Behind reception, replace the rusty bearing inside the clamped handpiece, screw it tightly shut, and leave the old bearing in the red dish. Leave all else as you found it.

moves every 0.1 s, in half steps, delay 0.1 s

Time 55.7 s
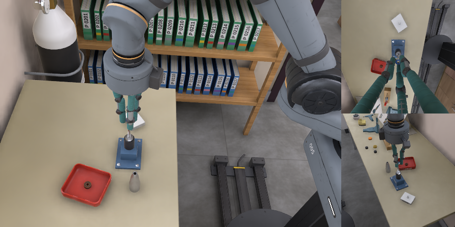C549 R488657377500600500572500570016e531544370

hold
hold
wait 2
R500502503
R500504503
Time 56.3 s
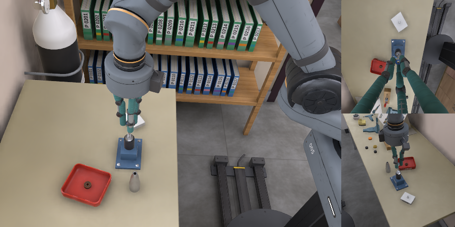C549 R488658377499600500572501570016e531544371

R499506501
R500506500
R500506500
R501506499
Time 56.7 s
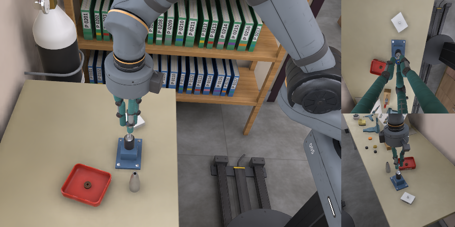C549 R488659378499600500572501570016e530544371

R500506500
R500506500
R500508500
R500512500
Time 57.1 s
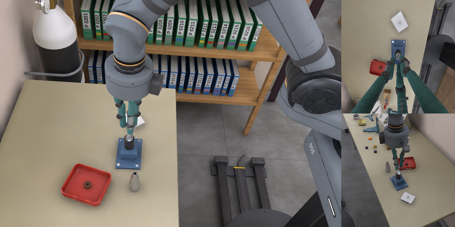C549 R488660378499600500572501570016e529545371

R500514500
R500516500
R500516500
R500516500
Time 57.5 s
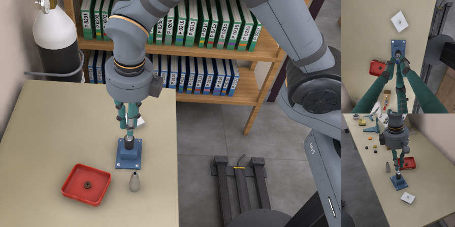C549 R488662377499600500572501570016e528546371

R500518500
R500518500
R500516500
R500516500
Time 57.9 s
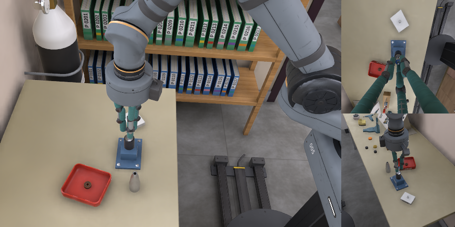C549 R488665377499600500572501570016e527547372

R500516500
R500516500
R500516500
R500518500
